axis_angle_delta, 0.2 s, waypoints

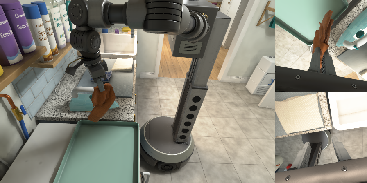R 406 -333 228, -1 17 -99, 5 -98 -17, 50. L 464 513 286, -12 -13 -98, 52 -85 5, 7. Base. Camera 300 1041 681, 2 -80 -61, -100 -6 5

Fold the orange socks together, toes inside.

right position: 0.0 0.0 0.0; rotation: 0.74 -0.67 -0.07 0.1
left position: -2.1 -6.4 1.3; rotation: 0.02 0.32 -0.95 9.8; gripper: 0.5
base: 0.0 0.0 0.0
